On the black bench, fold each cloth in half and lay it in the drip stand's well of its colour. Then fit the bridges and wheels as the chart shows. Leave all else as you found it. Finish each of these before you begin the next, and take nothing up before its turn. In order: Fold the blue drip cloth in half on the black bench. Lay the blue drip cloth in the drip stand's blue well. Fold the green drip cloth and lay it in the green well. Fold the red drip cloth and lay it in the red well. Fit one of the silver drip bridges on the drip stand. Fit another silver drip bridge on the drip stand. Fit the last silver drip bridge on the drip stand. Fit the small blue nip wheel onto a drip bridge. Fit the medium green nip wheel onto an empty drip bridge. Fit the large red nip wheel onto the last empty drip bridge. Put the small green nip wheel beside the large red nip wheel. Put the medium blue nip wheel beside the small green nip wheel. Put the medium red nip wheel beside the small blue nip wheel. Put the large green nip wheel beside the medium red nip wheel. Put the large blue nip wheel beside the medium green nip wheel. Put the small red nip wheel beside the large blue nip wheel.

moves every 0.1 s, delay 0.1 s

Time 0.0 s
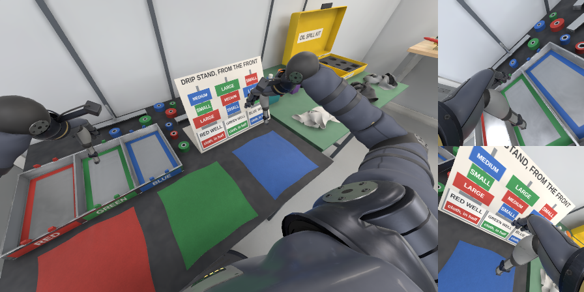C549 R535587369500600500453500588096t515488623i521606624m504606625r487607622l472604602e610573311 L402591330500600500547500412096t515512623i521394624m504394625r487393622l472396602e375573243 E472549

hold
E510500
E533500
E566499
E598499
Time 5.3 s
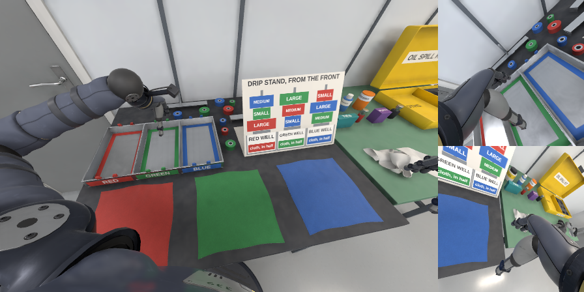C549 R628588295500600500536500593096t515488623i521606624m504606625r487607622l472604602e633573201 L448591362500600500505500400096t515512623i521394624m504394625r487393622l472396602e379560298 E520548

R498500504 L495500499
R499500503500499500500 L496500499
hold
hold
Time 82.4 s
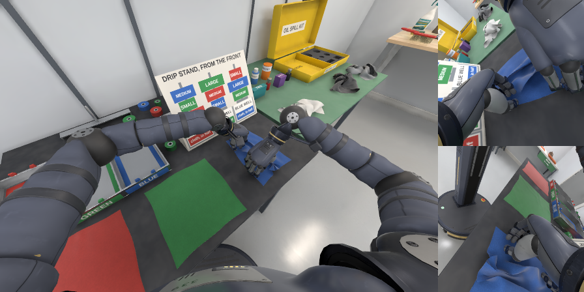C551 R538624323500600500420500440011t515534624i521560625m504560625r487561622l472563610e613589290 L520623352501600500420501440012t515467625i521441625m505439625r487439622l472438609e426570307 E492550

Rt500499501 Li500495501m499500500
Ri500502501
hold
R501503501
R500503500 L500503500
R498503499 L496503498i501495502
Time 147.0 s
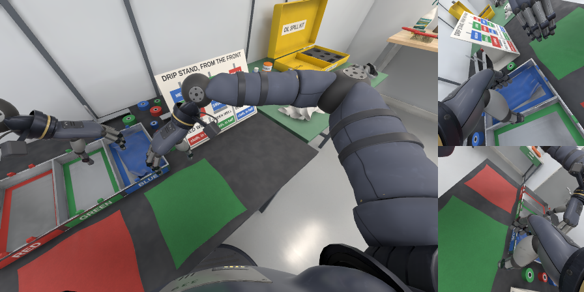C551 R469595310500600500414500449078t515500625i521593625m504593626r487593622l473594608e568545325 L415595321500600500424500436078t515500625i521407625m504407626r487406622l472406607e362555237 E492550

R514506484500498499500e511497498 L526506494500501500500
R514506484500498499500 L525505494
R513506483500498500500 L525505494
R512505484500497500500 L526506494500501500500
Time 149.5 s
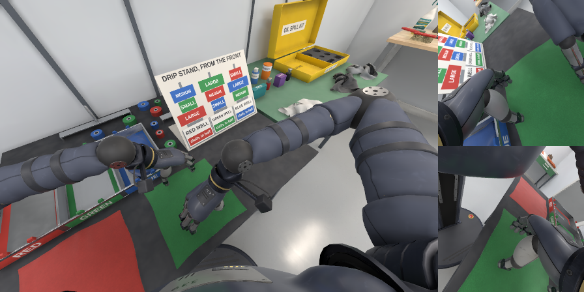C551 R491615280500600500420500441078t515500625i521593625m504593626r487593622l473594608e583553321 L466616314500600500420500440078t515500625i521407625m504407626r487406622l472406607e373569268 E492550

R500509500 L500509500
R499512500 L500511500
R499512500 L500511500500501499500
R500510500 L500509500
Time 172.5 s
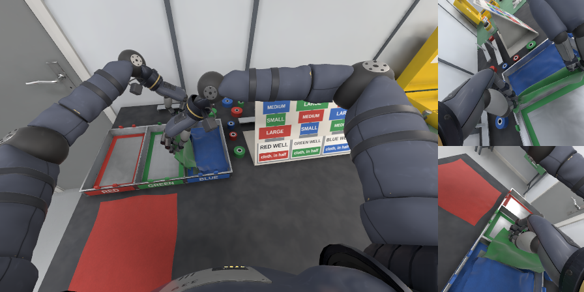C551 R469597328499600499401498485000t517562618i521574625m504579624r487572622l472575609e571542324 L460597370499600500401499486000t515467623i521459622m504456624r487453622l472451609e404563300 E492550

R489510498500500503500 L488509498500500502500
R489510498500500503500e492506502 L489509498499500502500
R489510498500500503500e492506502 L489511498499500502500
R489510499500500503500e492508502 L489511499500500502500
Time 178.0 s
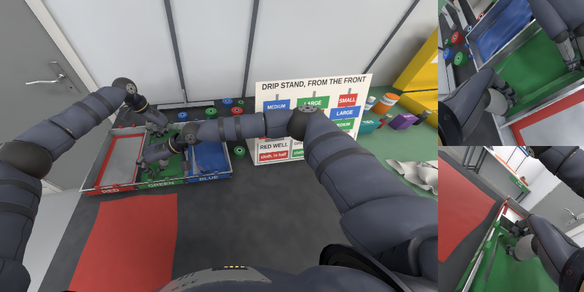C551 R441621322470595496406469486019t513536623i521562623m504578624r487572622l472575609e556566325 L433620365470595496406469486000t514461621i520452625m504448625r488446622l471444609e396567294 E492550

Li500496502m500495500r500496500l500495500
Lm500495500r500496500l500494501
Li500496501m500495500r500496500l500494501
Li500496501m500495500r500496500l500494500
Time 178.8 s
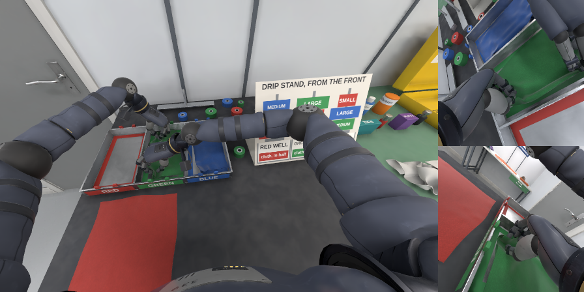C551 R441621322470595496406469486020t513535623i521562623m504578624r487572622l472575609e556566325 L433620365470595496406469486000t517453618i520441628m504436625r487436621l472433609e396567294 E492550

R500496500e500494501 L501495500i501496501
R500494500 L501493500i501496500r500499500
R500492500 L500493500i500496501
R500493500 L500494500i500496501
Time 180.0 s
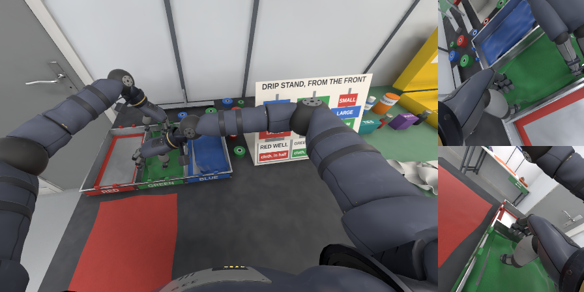C551 R441613322470595496406469486069t515505625i521589626m504590625r488589622l473590609e556561326 L433612365470595496406470486051t515486625i521419626m504422626r487421622l471415610e395563294 E492550

R499480499500503494500t500495500l500504499 L500481498500503494500r500485500
R498482497501504491500l500502500 L500483497501504491500
R497484495501504490500l499501500e485463499 L499485495501504490500
R496485494501504490500l499501499e483465497 L501486494500504490500l500499500
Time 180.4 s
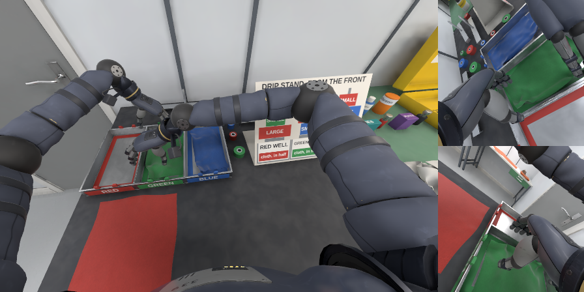C551 R441605321480598498402480491078t515500625i521593625m504593625r487594622l473593608e552547326 L433604364481598498402481491077t515500625i521407625m504407626r487406622l472406607e393562293 E492550

R497486493501505490500e483470496 L503487493500505491500
R497487492500504490500 L503488492501505491500
R497491492500503491500l500503499 L504491492501504492500
R497494493501503493500 L503495493500503493500
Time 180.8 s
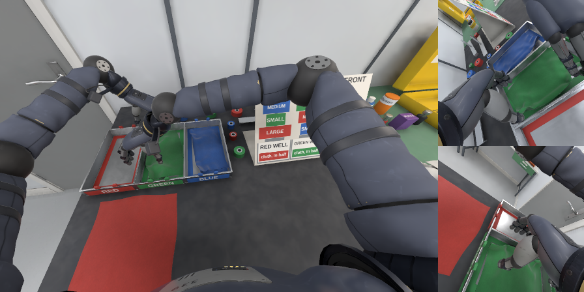C551 R440600318495600499400495497078t515500625i521593625m504593625r487594622l473592608e545537324 L435599360494600500400494497078t515500625i521407625m504407626r487406622l472405607e390563290 E492550

R497496495501503495500 L502497495500502495500
R499497496500502497500 L502498497500501497500
hold
L501500499500500499500
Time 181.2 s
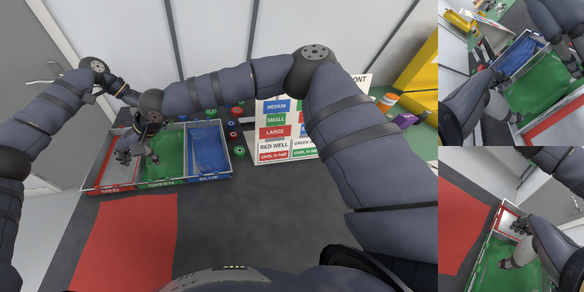C551 R440598317500600500400500500078t515500625i521593625m504593625r487594622l472595607e542533323 L436598359500600500400500500078t515500625i521407625m504407626r487406622l472405607e389564289 E492550

R500500500
hold
B497500503
B486500514
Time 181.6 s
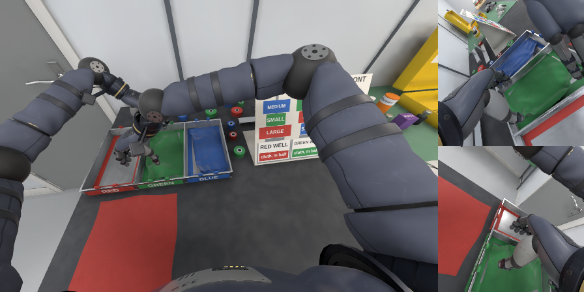C551 R440599316500600500400500500078t515500625i521593625m504593625r487594622l472595607e542534323 L436599359500600500400500499078t515500625i521407625m504407626r487406622l472405607e389564288 E492550

L500499499 B471499529
R499498495 L498497495 B459498543
R498497491 B453498547
B456498543
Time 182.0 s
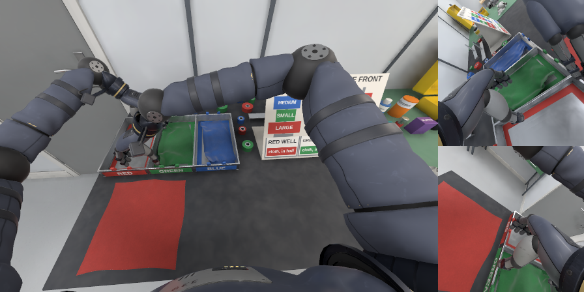C551 R440599316500600499400500500078t515500625i521593625m504593625r487594622l472595607e542533322 L436599358500600500400500499078t515500625i521407625m504407626r487406622l472405607e389564287 E492550

B467499531
B484500515
R502504510499500500500 L503506509
hold
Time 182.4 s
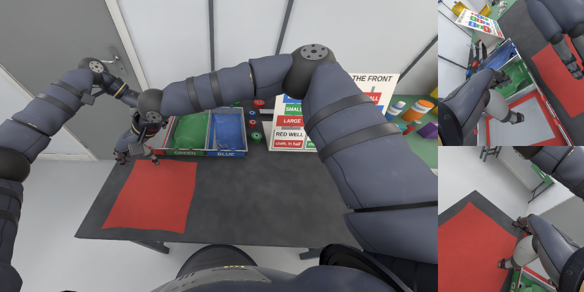C551 R439598317500600500400500500078t515500625i521593625m504593625r487594622l472595607e541534323 L436598359500600501400500499078t515500625i521407625m504407626r487406622l472405607e389565289 E492550

hold
hold
hold
hold
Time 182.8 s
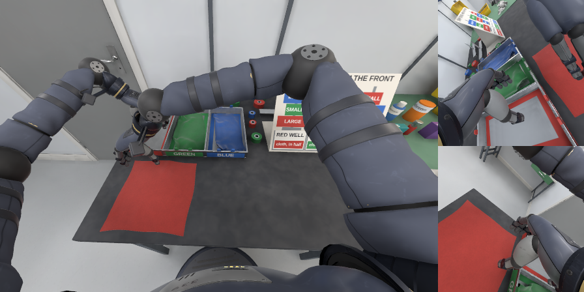C550 R439598317500600500400500500078t515500625i521593625m504593625r487594622l472595607e541534324 L436598359500600500400500499078t515500625i521407625m504407626r487406622l472405607e389565290 E492550

R501501502
hold
L500499499
hold
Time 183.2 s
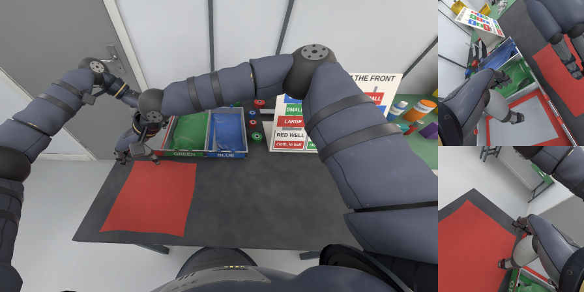C551 R440598317500600500400500500078t515500625i521593625m504593625r487594622l472595607e542534323 L436598359500600500400500499078t515500625i521407625m504407626r487406622l472405607e389565289 E492550

R501500494 L502500493
R502501486500501500500 L505501486500501500500
R502501477 L507502476
R502502469500501500500 L509502469500502500500
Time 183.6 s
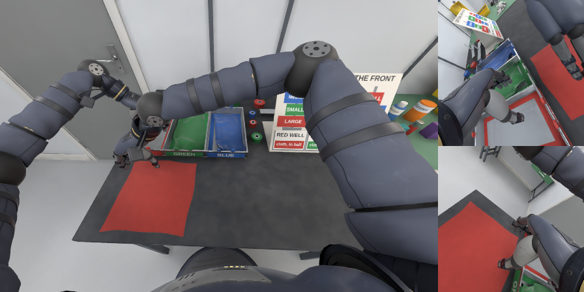C551 R440599311500600500400500501078t515500625i521593625m504593625r487594622l472595607e541531322 L438599353500600500400500500078t515500625i521407625m504407626r487406622l472405607e385566285 E492550

R503504468500502500500e493485494 L510504467
R504506470500502500500 L510505469500502500500
R504507473500502500500 L509507472
R503509475e493502499 L508508475499502500500e491502486
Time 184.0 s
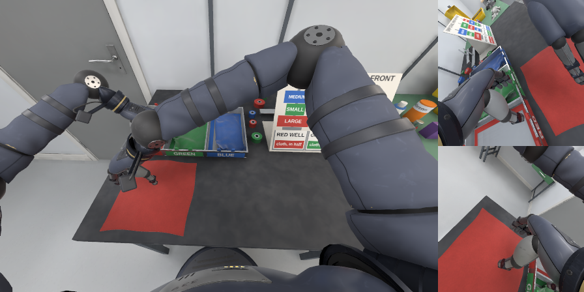C551 R442601298500600500400500504078t515500625i521593625m504593625r487594622l472595607e538526320 L442601339500600501400500503078t515500625i521407625m504407626r487406622l472405607e379569277 E492550

R503510477500502500500e495513503 L508510477499502500500e492501488
R503510479e495522505 L507510480500502500500
R503514481e496527506 L506514482
R503518483e497530506 L506518484
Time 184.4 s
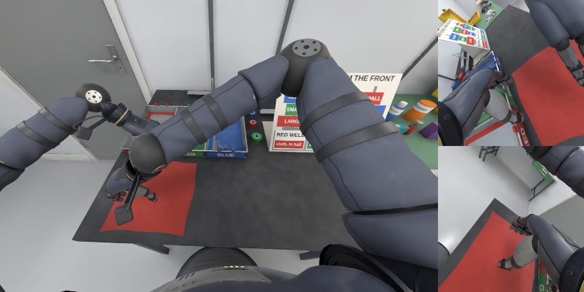C551 R443606289500600500400500505078t515500625i521593625m504593625r487594622l472595607e536534322 L445606330499600501400499505078t515500625i521407625m504407626r487406622l472405607e376570272 E492550

R503521486e497535505 L505521487
R502522490e498536504 L504522491
R502519493e499532502 L503519494
R502515495e500523501 L502515496
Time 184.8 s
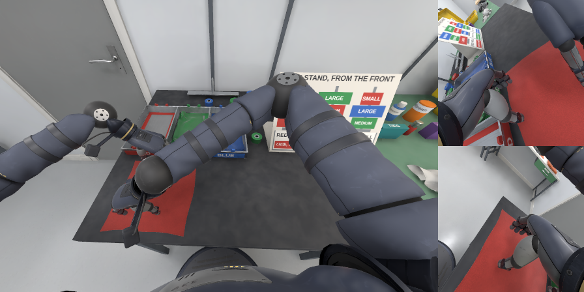C551 R444615284500600500400500505078t515500625i521593625m504593625r487594622l472595607e535549324 L447615326499600500400499505078t515500625i521407625m504407626r487406622l472405607e375573269 E492550

R501508497e499513500 L501508497
R500502499500501500500
hold
hold
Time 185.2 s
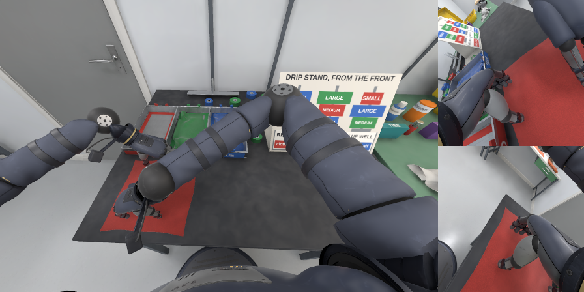C551 R444617283500600500400500506078t515500625i521593625m504593625r487594622l472595607e535552324 L447617325500600500400499505078t515500625i521407625m504407626r487406622l472405607e375574268 E492550

R500505500 L500505501
R500510500e501514500 L500510501500500499500
R500512500e503521500 L500512500
R500510501e502519499 L500510500
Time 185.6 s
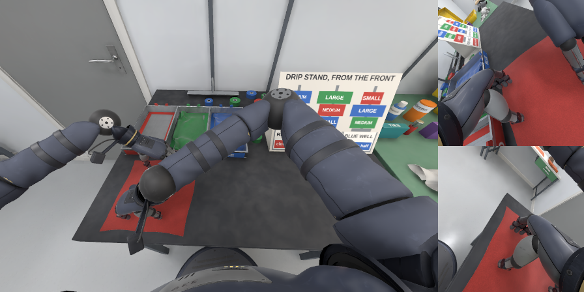C551 R444621283500600500400500506078t515500625i521593625m504593625r487594622l472595607e536557324 L447620325500600500400500506078t515500625i521407625m504407626r487406622l472405607e375575268 E492550

R500506500 L500506500
hold
hold
hold
R501501500
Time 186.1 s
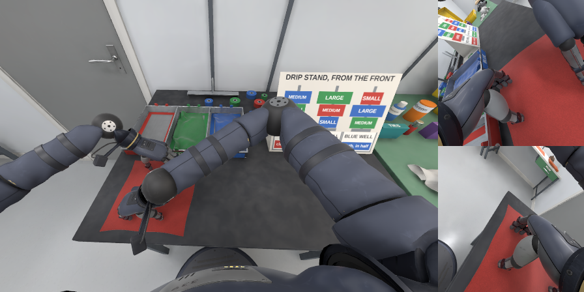C551 R444622283500600500400500506078t515500625i521593625m504593625r487594622l472595607e536560324 L447622325500600500400500505078t515500625i521407625m504407626r487406622l472405607e375576268 E492550

L500502500
R500502500 L500503500
R500502500 L501503500
R500502500 Lm500499500
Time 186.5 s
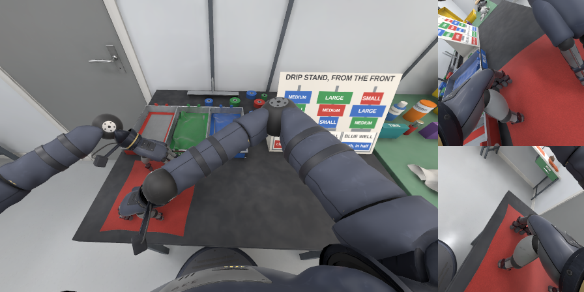C551 R444623283500600500400500506078t515500625i521593625m504593625r487594622l472595607e536560324 L447623325501600501400501505078t515500625i521407625m504408625r487406622l472405607e375576268 E492550

R500503500 L500503500
hold
Lm500498500
R500503500m501501501 L500504500
Rm501502501
Rt501501500 Lt500499499
Lm500497501
hold
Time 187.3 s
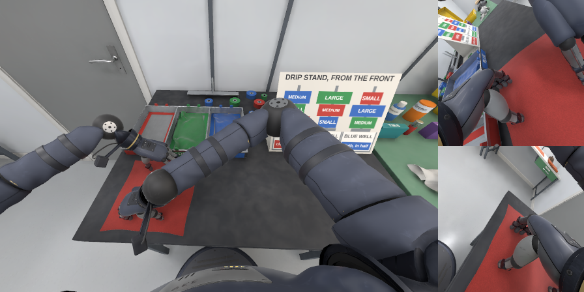C551 R444623283499600501400499506078t515500624i521593625m504592625r487594622l472595607e536561324 L447623326501600501400501505078t515500624i521407625m504408625r487406622l472405607e375576268 E492550

Lt500499500
Rt500502500m501503500
Lm500496501
L500503499499501500500t500499501
Rm501503501
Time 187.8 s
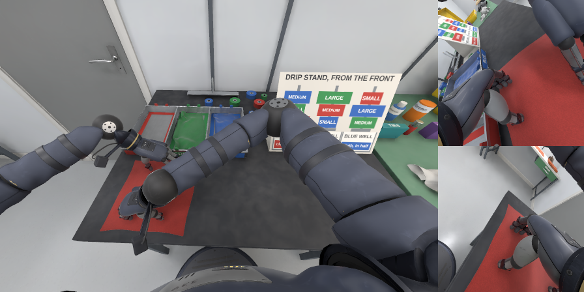C551 R444623283499600501400499506078t515500624i521593625m504593625r487594622l472595607e536561324 L447623326501600501400501505078t515500624i521407625m504408625r487406622l472405607e375577268 E492550

L500504500
L500504500
Lm500495501
Rt501502500m501504501
hold
Lm500495500
Lt499500500
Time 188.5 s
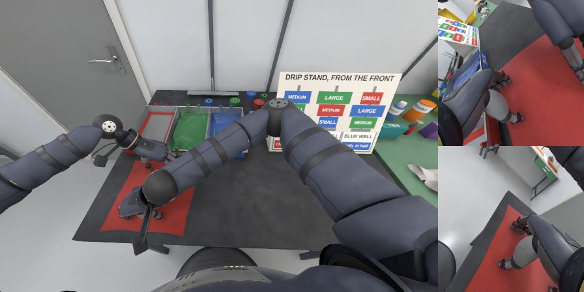C551 R444623283499600501400499507076t515501624i521593625m504593625r487594622l472595607e536561324 L447623326501600500400501506077t515499625i521407625m504407625r487406622l472405607e375577268 E492550

hold
R501503500t500507500i500495500m500496500r500496500l500496502 L501504499t500496500i500505500m500504500r500504500l500504502
R502503500t500506500 L502504499
R503503499t500506500i500495500r500496500 L503504500i500505500m500505500r500504500
R504503499t500506500i500495500m500499500r500496500l500494501 L504504500t500495500i500505500m500505500r500504500l500506501
R504503500t500506500i500495500m501500500r500496500l500494501 L504503499t500494500i500505500m500505500r500504500l500507501
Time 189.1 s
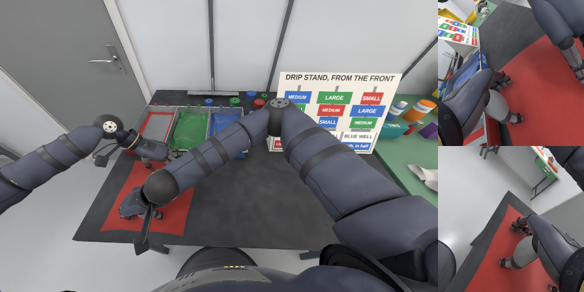C551 R445623283499600501400499506071t515505624i521588625m504593625r487590622l472591609e537561324 L448623326501600500400501506074t515500624i521412625m504410625r487410622l472409609e376577268 E492550

R505502500t500506500i500495500r500495500l500494500 L504503499t500498500i500505500m500505500r500504500
R505502500t500506500i500495500m500499500r500495500l500495500 L503503500i500505500m500505500r500505500l500505500
R504503500t500506500i500495500m500499500r500495500l500496500 L503503500i500505500m500505500r500505500l500504500
R504503500i500495500r500495500l500495500 L503503499i500505500m500505500r500505500l500504500
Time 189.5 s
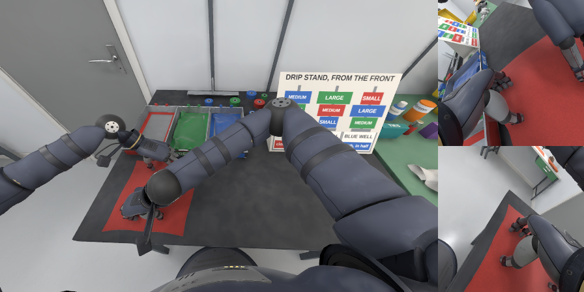C551 R446623283500600501400499506064t515510624i521583625m504595625r487584622l473583609e538561324 L449623325501600500400501506069t515500624i521417625m504416625r487416622l472417609e376577269 E492550

R504502500t500505500i500495500r500495500l500495500 L503503499i500505500m500505500r500505500l500504500
R504502500i500495500r500495500l500496500 L503503500i500505500m500505500r500505500l500504500
R504503500t500504500i500495500r500495500l500495500 L503503500i500505500m500504500r500505500l500504500
R504503500t500504500i500495500r500495500l500495500 L503503500i500505500m500504500r500505500l500504500
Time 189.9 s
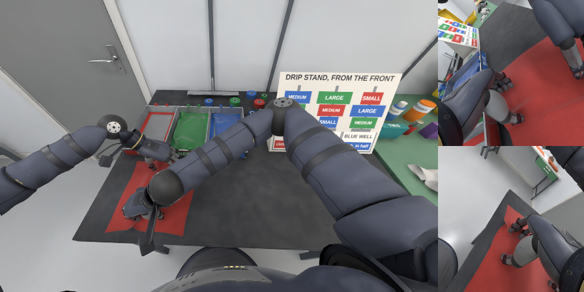C551 R447623283500600500400500506058t515515624i521581625m504595625r487578622l472577609e539561324 L451623325502600500400502506064t515501624i521423625m504421625r487422622l472422609e377577269 E492550

R505502500r500495500l500495500 L503504500m500504500r500505500l500504500
R505503501t501503500i500499500r500494500l500495500 L503504500i500504500m500504500r500506500l500505500
R504503501t501502501r500494500l500495500 L503503500i500504500m500504500r500506500l500505500
R505503500t500502501r500494500l500495500 L504503500i500504500m500504500r500506500l500505500
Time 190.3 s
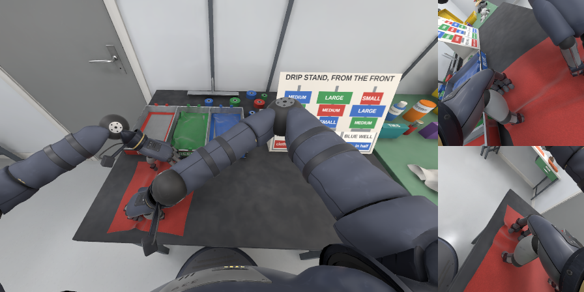C551 R449623283499600500400499506053t515519624i521581626m504594625r487572622l472571609e541561325 L452623325502600500400501506059t515500624i521427625m504425625r487428622l472427609e377578270 E492550

R505503500t500502501i500499500r500494500l500495500 L504504500i500504500m500504500r500506500l501505500
R505502500t500502500r500494500l500495500 L503503500i500503501m500504501r500506500l501506500
R505502500t500502500r500494500l500495500 L503503500i500503501m500504501r500506500l500506500
R504502501t500502500r500494500l500495500 L503503500i500503500m500504500r500506500l500505500
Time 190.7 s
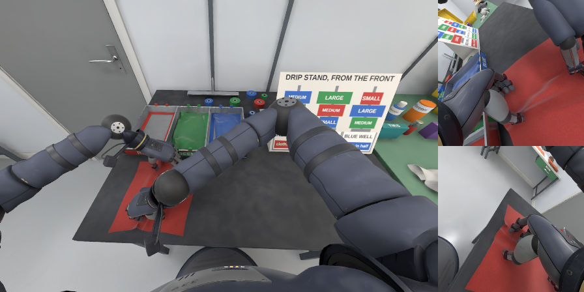C551 R450623283500600501400500506048t515525624i521582626m504594625r487564622l472565609e542561325 L453623325501600500400501506053t515500624i521433625m504431625r487436622l473434609e378578271 E492550

R504501500i500499500r500494500l500495500 L503502500i500504500m500505500r500506500l500505500
R505501500t500501501i500500499r500494500l500495500 L503502500i500504500m500505500r500506500l500506500
R504500500t500501501r500494499l500494500 L504501500r500506500l500506500
R504500500t500502500r500494499l500494500 L504501499i500504500m500505500r500506500l500506500
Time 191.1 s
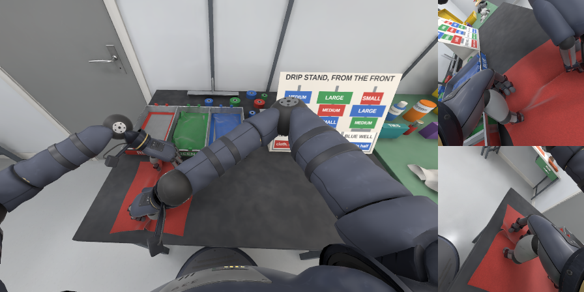C551 R452623283500600500400500506044t515529624i521582625m504594625r487557622l472559609e543561325 L455623325501600500400501506047t515499624i521438625m504436625r487443622l472441609e378578271 E492550

R504500500t500502500r500494500l501494500 L503501500i500504500m500505500r500506500l500506500
Rt500503500i500500501r500495500l501494500 L503501500m500504500r500506499l500506500
R501500500r500495500l500495500 Li500503500m500505500r500506499l500506500
Rt500502500r500496500 Li500503500m500505500
